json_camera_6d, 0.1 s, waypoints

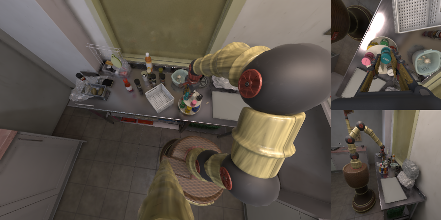R 164 -117 817, 0 36 93, -48 -82 32, 32. Base. Camera 927, 0 -36 -93
{"arm": {"position": [0.164, -0.117, 0.817], "rotation": [-0.879, 0.446, -0.167, -0.476, -0.820, 0.318], "gripper": 0.032}, "base": [0.000, 0.000, 0.000]}

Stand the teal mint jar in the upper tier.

{"arm": {"position": [0.167, -0.117, 0.818], "rotation": [-0.879, 0.446, -0.167, -0.476, -0.820, 0.318], "gripper": 0.026}, "base": [0.000, 0.000, 0.000]}
